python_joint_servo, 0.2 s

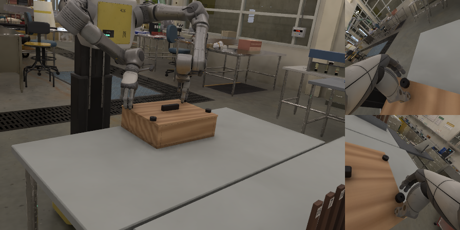R joints 78 43 -108 126 46 -97 157, 542 -163 126, 2 -2 -100, 66 -75 3, 54, tips 13 15 134, 26 86 136, 7 86 136, -11 43 71. L joints 95 27 -126 70 -59 84 -2, 561 161 126, -2 2 -100, 67 -74 -3, 54, tips 13 -15 134, 26 -86 135, 7 -86 135, -11 -44 71. Torso joints 797. Base. Camera 1680 -980 529, -69 66 -30, 67 74 10
right.servo_j([1.358, 0.755, -1.878, 2.194, 0.808, -1.699, 2.740])
right.gripper.move(0.054)
right.move_thumb(0.013, 0.015, 0.134)
right.move_index(0.026, 0.086, 0.136)
right.move_middle(0.007, 0.086, 0.136)
right.move_ring(-0.011, 0.043, 0.071)
left.servo_j([1.651, 0.471, -2.206, 1.227, -1.037, 1.467, -0.036])
left.gripper.move(0.054)
left.move_thumb(0.013, -0.015, 0.134)
left.move_index(0.026, -0.086, 0.135)
left.move_middle(0.007, -0.086, 0.135)
left.move_ring(-0.011, -0.044, 0.071)
torso.move(0.797)
base.move(0.000, 0.000, 0.000)

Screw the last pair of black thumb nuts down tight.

right.gripper.move(0.049)
right.move_thumb(0.014, 0.019, 0.134)
right.move_index(0.026, 0.082, 0.136)
right.move_middle(0.007, 0.082, 0.136)
left.gripper.move(0.050)
left.move_thumb(0.014, -0.019, 0.134)
left.move_index(0.026, -0.082, 0.135)
left.move_middle(0.007, -0.083, 0.135)
left.move_ring(-0.011, -0.044, 0.070)
